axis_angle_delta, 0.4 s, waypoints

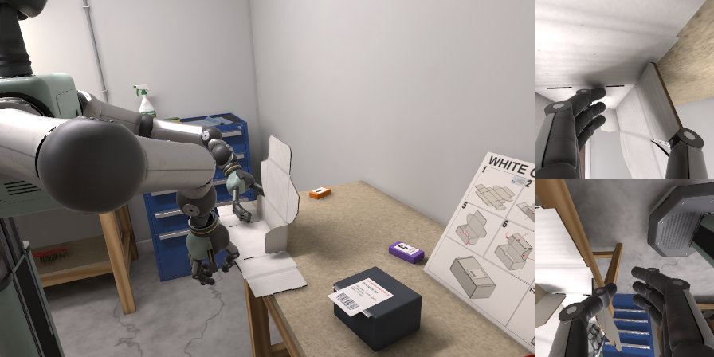R 391 -182 897, 11 35 -93, -99 2 -11, 22, tips 0 -21 145, 23 18 146, 0 19 147, -23 18 146. L 568 89 901, 26 -72 -65, 97 17 19, 55, tips 0 37 145, 23 -35 146, 0 -36 147, -23 -36 147. Base. Camera 315 -934 1367, 26 91 -33, 95 -30 -7

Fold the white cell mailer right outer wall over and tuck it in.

right position: 4.0 2.7 1.4; rotation: 0.00 0.22 -0.97 0.9; gripper: 2.2; thumb: 0.0 -0.1 -0.1; index: 0.0 0.0 0.0; middle: 0.0 0.0 0.0; ring: 0.0 0.0 0.0
left position: -0.2 0.2 -2.3; rotation: 0.58 -0.79 0.17 1.1; gripper: 5.2; thumb: 0.0 -0.3 -0.1; index: 0.0 -1.3 0.3; middle: 0.0 0.0 0.0; ring: 0.0 0.0 0.0
base: 0.0 0.1 0.0
